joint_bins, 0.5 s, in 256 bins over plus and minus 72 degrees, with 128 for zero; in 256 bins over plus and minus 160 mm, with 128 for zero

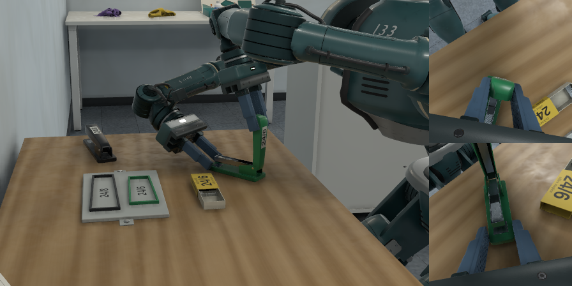R joints 63 50 -77 84 -48 94 -104, 374 -175 18, -60 63 -49, 72 69 0, 33. L joints 101 -11 -93 82 -63 101 -132, 297 -97 119, -26 27 -93, 71 70 0, 28. Torso joints 247. Base. Camera 613 1060 445, -18 -94 -29, -98 19 1

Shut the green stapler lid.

128 128 128 128 128 128 128 45 126 122 124 115 113 115 119 56 130 128 128 128
